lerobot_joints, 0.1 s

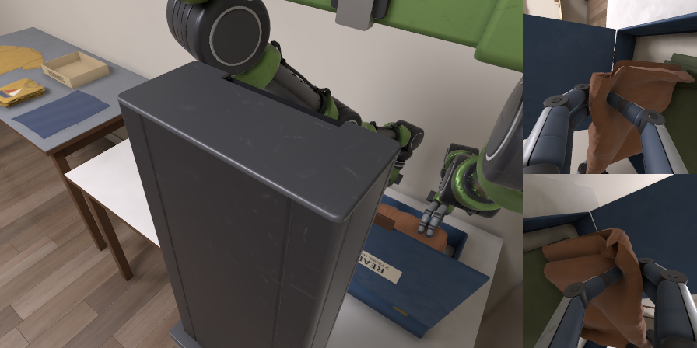R joints -8 38 32 -5 -96 -163, 481 -156 200, -90 -1 -43, -42 22 88, 3, tips 0 9 139, 12 29 146, -12 29 146. L joints -20 40 31 7 -89 -160, 479 17 200, -86 0 -51, 51 0 -86, 3, tips 0 3 143, 12 -19 147, -12 -16 147. Torso joints 843. Base. Camera -280 -149 965, 59 45 -67, 62 -79 2
{"right_j1.pos": -8.4, "right_j2.pos": 38.1, "right_j3.pos": 32.3, "right_j4.pos": -5.1, "right_j5.pos": -96.1, "right_j6.pos": -163.1, "right_grip.pos": 2, "right_thumb_x.pos": 0.0, "right_thumb_y.pos": 8.8, "right_thumb_z.pos": 139.1, "right_index_x.pos": 11.5, "right_index_y.pos": 28.9, "right_index_z.pos": 146.1, "right_middle_x.pos": -11.5, "right_middle_y.pos": 29.0, "right_middle_z.pos": 146.1, "left_j1.pos": -20.3, "left_j2.pos": 40.2, "left_j3.pos": 31.2, "left_j4.pos": 6.5, "left_j5.pos": -89.3, "left_j6.pos": -160.5, "left_grip.pos": 3, "left_thumb_x.pos": 0.0, "left_thumb_y.pos": 2.8, "left_thumb_z.pos": 142.5, "left_index_x.pos": 11.5, "left_index_y.pos": -18.5, "left_index_z.pos": 146.8, "left_middle_x.pos": -11.5, "left_middle_y.pos": -16.5, "left_middle_z.pos": 147.0, "t1.pos": 843.1, "forward.pos": 0.0, "left.pos": 0.0, "turn_left.pos": 0.0}

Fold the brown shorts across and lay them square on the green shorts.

{"right_j1.pos": -8.4, "right_j2.pos": 38.1, "right_j3.pos": 32.3, "right_j4.pos": -5.1, "right_j5.pos": -96.1, "right_j6.pos": -163.1, "right_grip.pos": 0, "right_thumb_x.pos": 0.0, "right_thumb_y.pos": 19.1, "right_thumb_z.pos": 133.3, "right_index_x.pos": 11.5, "right_index_y.pos": 13.4, "right_index_z.pos": 142.4, "right_middle_x.pos": -11.5, "right_middle_y.pos": 13.7, "right_middle_z.pos": 141.5, "left_j1.pos": -20.4, "left_j2.pos": 40.2, "left_j3.pos": 31.2, "left_j4.pos": 6.5, "left_j5.pos": -89.3, "left_j6.pos": -160.5, "left_grip.pos": 0, "left_thumb_x.pos": 0.0, "left_thumb_y.pos": -15.3, "left_thumb_z.pos": 132.3, "left_index_x.pos": 11.5, "left_index_y.pos": 0.2, "left_index_z.pos": 139.1, "left_middle_x.pos": -11.5, "left_middle_y.pos": 2.9, "left_middle_z.pos": 138.6, "t1.pos": 843.3, "forward.pos": 0.0, "left.pos": 0.0, "turn_left.pos": 0.0}
